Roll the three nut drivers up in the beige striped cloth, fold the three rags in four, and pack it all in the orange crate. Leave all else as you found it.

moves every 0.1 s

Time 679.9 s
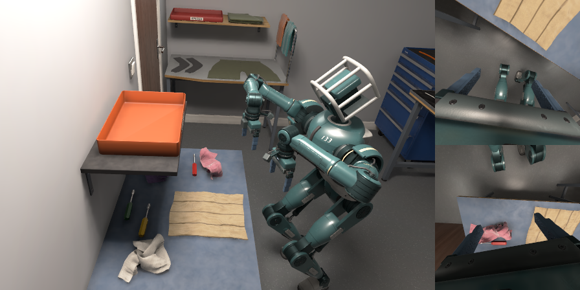C535 R552707554500600501530501405110e560664627 L577707486500600500471500596110e627663431

hold
B503502497
B512507490
B524513481
B536518472
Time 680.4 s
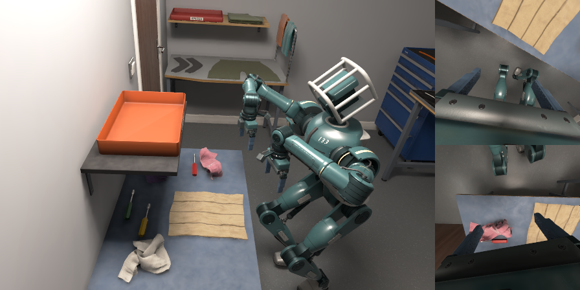C535 R547707552500600501526500403110e558664626 L569706484500600500475500597110e619663428

B545523464
B551526459
B554528457
B553527457
B550525459
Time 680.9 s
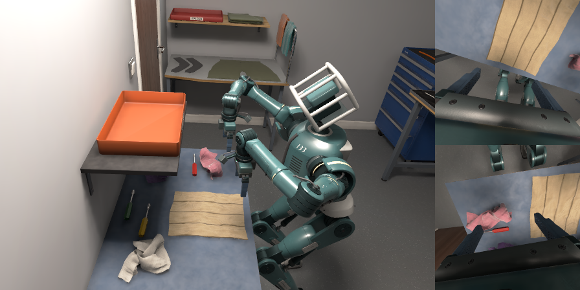C535 R524707548500600501510501401110e548664619 L535707477501600500491500600110e577663414

B544522464
B536519471
B526514479
B514508488
hold
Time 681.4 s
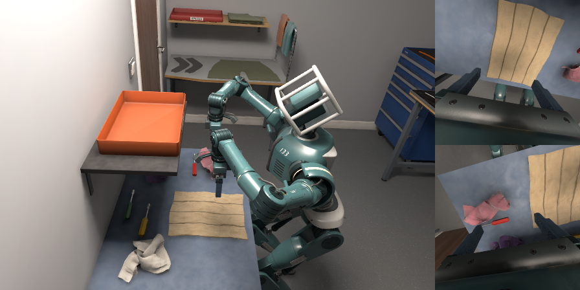C535 R512707548501600501502501400110e540664616 L516707476501600500499500600110e549663409

hold
hold
hold
hold
hold
R499504502500507500495 L498510499500493500496
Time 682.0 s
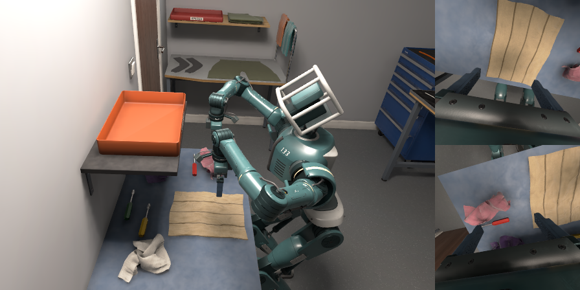C535 R512707548500600501502501400110e540664616 L517707476501600500499500600110e550663409

R498509504500514500490 L496520497501487501492
R498511505500516500500 L495523496501485502500
R499510505500515500495 L494522496501484501495
R498510505500515500500 L492521496501484501500
R498510505500516500495 L491521496501485501496
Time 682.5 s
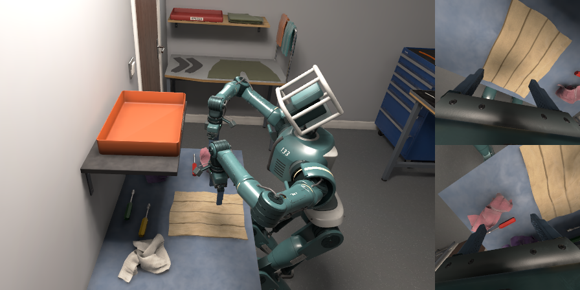C535 R511713550500600501474501403095e541666618 L514718474499600502471498596097e549668407

R499509505500516500500 L490521496501485502500
R499510504500516500495 L489520496501484502496e500504498
R498510504500515500500 L487519496501484501500
R498509505500515500495e503500504 L486518496501485501496
R498510505500516500500e503500504 L485517496501485502500
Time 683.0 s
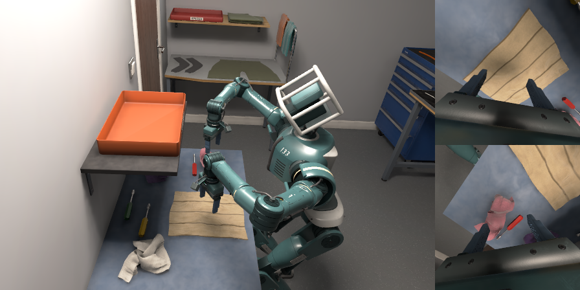C535 R510718553501600501446501416080e542667620 L507729472496600503444496583085e548671406

R498510505500516500495e503502505 L484515496501485502495
R498510505500515500500e502503504 L482515496501485501500
R498510504500515500495e502502504 L481514496501485501496
R498510505500515500500 L480512496501484502500
R498510505500516500495 L480511496501484502496
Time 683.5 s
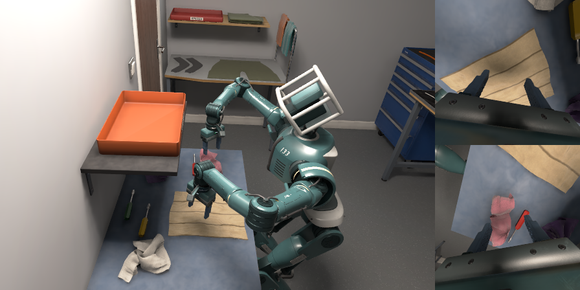C535 R509724556501600501423501436070e543668622 L497737470492600503422492562076e545674408

R498510505500516500500 L479509496501485502500
R499510505500515500495 L478508497501485501496
R499509504500515501500 L478507497501485501500
R498509504499516501495 L478506496501485502495
R498510505499516500500 L478505496501484502500
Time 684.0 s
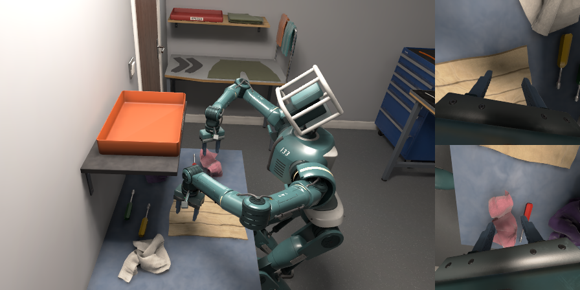C535 R509729558500600500409500459056e544670624 L486741468490599502409490539064e541677412

R498510505500515500495 L477504497501484502496
R498510505500515500500 L477504497501485502500
R499510505500515500495 L477503496501485501496e492499512
R499510505500516500500e501501501 L477501497501485501500
R498509504500515500500e501499501 L478500498501486502500
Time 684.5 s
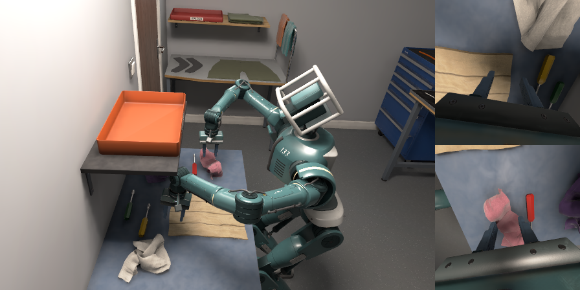C535 R508735561500600500400500491045e545672626 L472743466487599500401487507055e536677419

R499505502500509500500 L487501498501491502500
L496501499500497501500
R500500500
hold
hold
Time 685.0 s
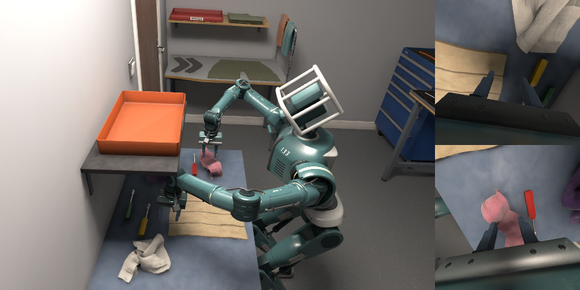C535 R507736562500600500400500499045e545672626 L469744466486599500401486499055e535678420

B509500500
B524500500
B537501500
B539501500
R500500500 B530501500
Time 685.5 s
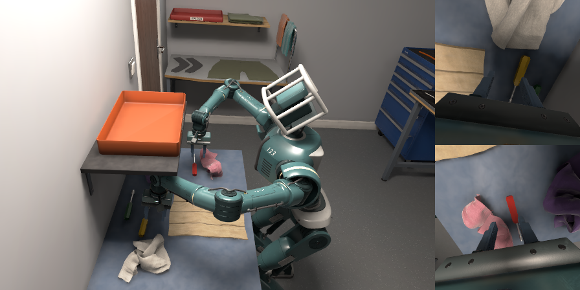C535 R494736561500600500400500499045e531672626 L455744466486599500401486499055e521678420

hold
hold
hold
hold
hold
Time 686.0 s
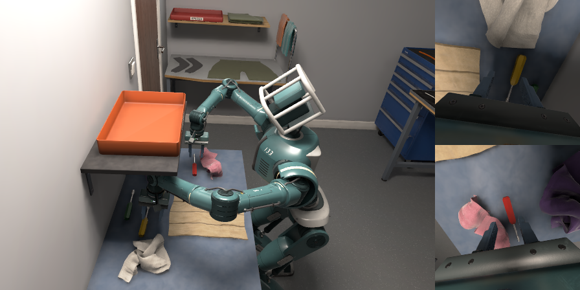C535 R491736561500600500400500499045e529672625 L452744466486599500401486499055e518678420

hold
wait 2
R498508505500499500497 L494502503500500498500
R497516510500499500494 L487505505500500495496
R496520510500499500500 L486508506500501494500
R497520508500499500497 L487510505500501495496
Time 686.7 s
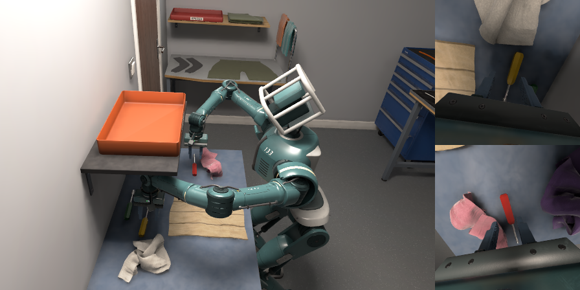C535 R490742564500600500400500498039e529675627 L448746467492600500400492500051e514680426

R498520506500499500500 L490513504500501496500
R498521505500499500500 L493516503500500495500
R499522503500499500500 L494517502500500496500
R499521502500498500500 L496517502500501497496
R499521501 L498518501
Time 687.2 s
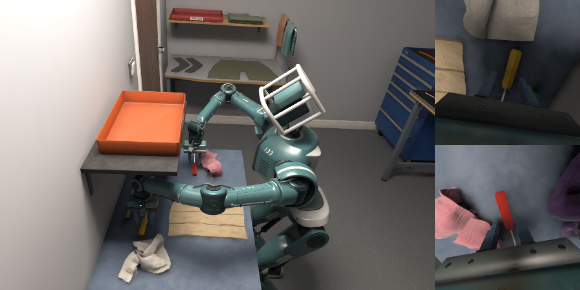C535 R489754566500600500400500495036e528680628 L444754469500600500400500501045e510687435

R500520501500499500500 L499517500
R500512500 L499510500
R500504500
L500500500
hold
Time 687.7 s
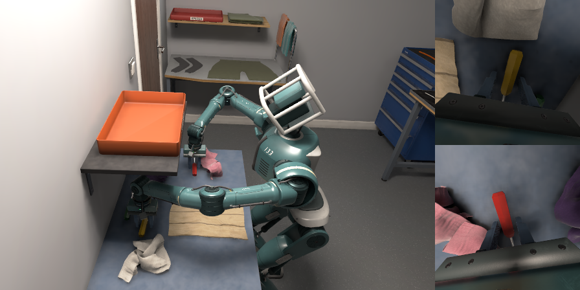C535 R489759567500600500400500494036e527683628 L443759469500600500400500501045e509690436

R500500500500500500464 L500500500500500500460
L500500500500500500460
L500500500500500500460
hold
hold
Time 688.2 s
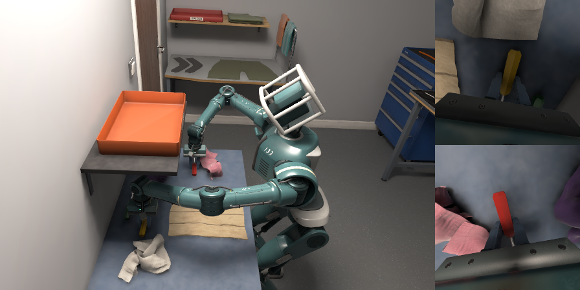C535 R489759567500600500400500494024e527683628 L443759469500600500400500501024e509690436

hold
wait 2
L511488504
L522477508500499500500
L529476508
L535484507
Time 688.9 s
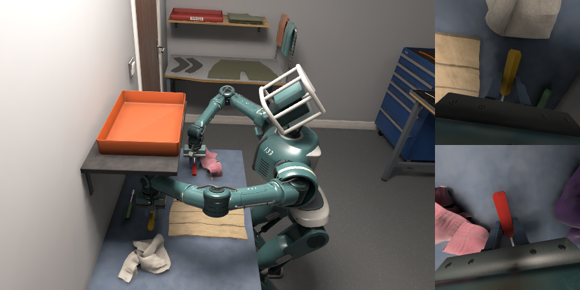C535 R489759567500600500400500494024e527683628 L454751472500600500400500500024e512684429

L538489507
L539492507e513486480
L539494507
L540496507
L540498506
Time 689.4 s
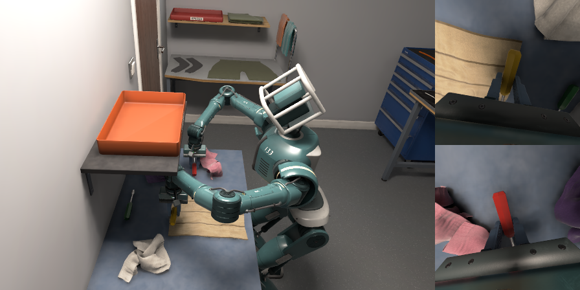C535 R489759567500600500400500494024e527683628 L476747475500600500400500500024e520677418

L540499505501499499500
L540501505
L539504506e509496490
L539506506e507496493
L538509505e505499495
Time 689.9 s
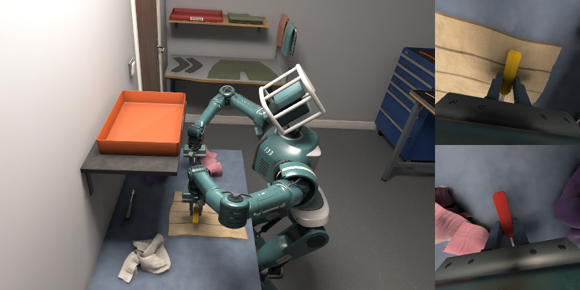C535 R489759567500600500400500494024e527683628 L498749478500600500400500499024e525675411

L533517504
L527523504
L515518503
L505509501
L500503500
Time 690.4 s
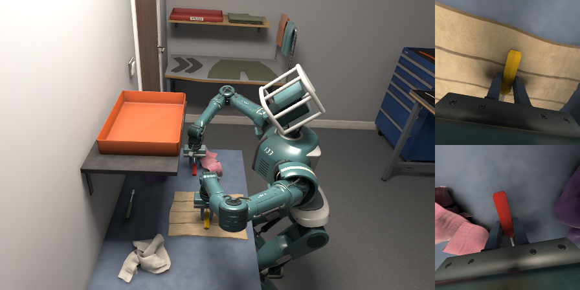C535 R489759567500600500400500494024e527683628 L507757479500600500400500499024e525678410

L500501500
hold
hold
L500500500500500500512
hold
hold
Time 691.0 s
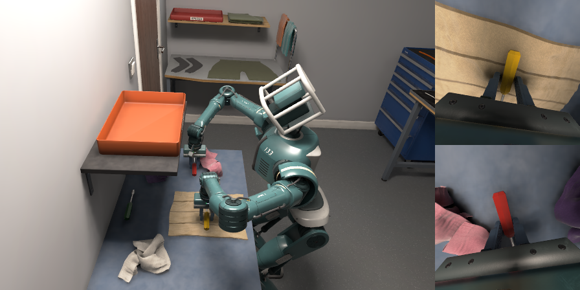C535 R489759567500600500400500494024e527683628 L507758479500600500400500499036e525678410

hold
hold
hold
L492485501
L482471502
L473472503500499501500
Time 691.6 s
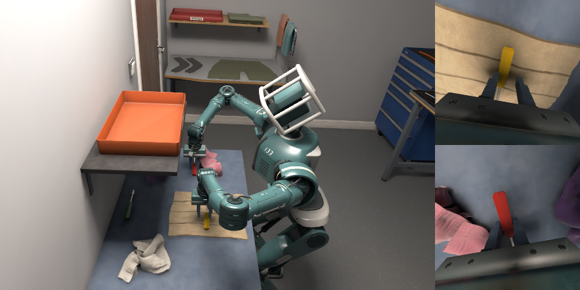C535 R489759567500600500400500494024e527683628 L503751480500600500400500499036e525676411

L466480504500499502500
L462486505500499503500e492492514
Re500495499 L461490505500499504500
L460493505499500505500
L459495505499500505500
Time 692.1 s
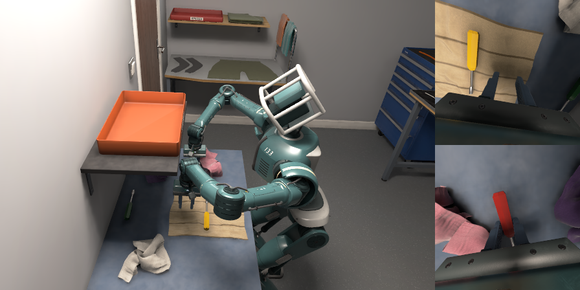C535 R489759567500600500400500494024e527682627 L483744482494600500400494498036e521673418

L459496505500499505500
L459496505500499505503
L459498505500499504500
L459499505500499504500
L459500504500499505500
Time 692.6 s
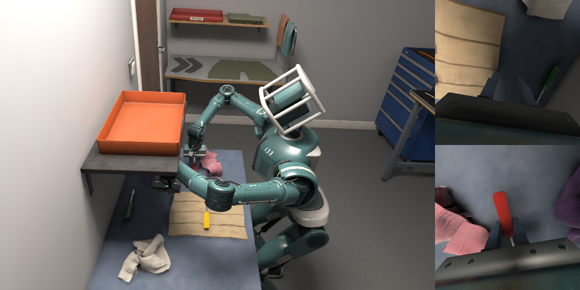C535 R489759567500600500400500494024e527682627 L462742485488599500401488496039e514676429

L459500504500500505500
L459502505500500505500
L459503505500499505500
L459505505500499504500
L460508504500500503500
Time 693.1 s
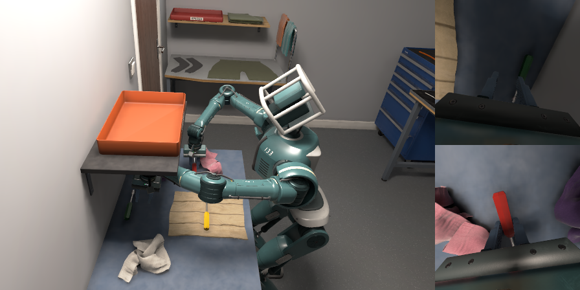C535 R489759567500600500400500494024e527682627 L437743489480598500402480494039e508682444

L465515504499500502500
L472520503
L484514502
L495505500
hold
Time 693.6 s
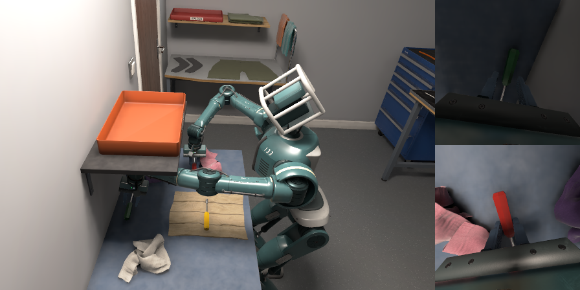C535 R489759567500600500400500494024e527682627 L425750490478598500403478494039e506691461

L500500499500500501500
hold
hold
L498507501
L496514500
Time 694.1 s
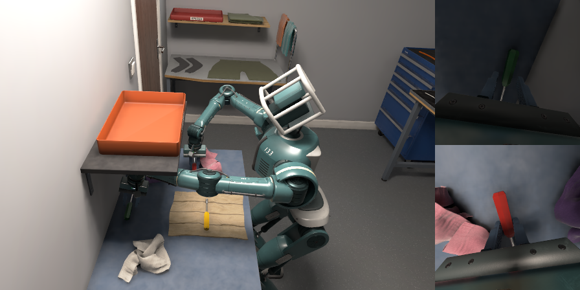C535 R489759567500600500400500494024e527682627 L425751490477597499403477494039e506692461

L496518500
L496516500
L498510500
hold
hold
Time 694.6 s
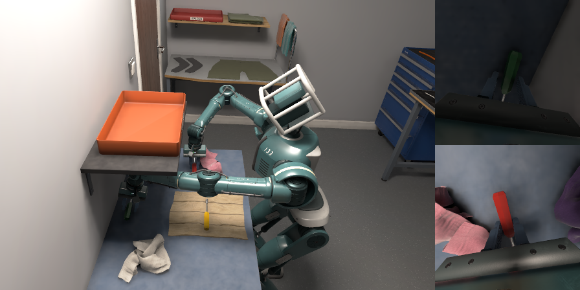C535 R489759567500600500400500494024e527682627 L423758490478597500403478494039e506697465

hold
L500500500500500500461
hold
hold
hold
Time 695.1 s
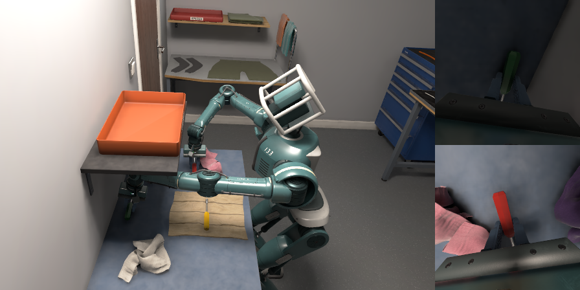C535 R489759567500600500400500494024e527682627 L423758490478597500403478494024e506696465

hold
hold
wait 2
R500496500 L509491500500500499500
R500492499 L519483498500500498500
R501490499 L526481495501501497500
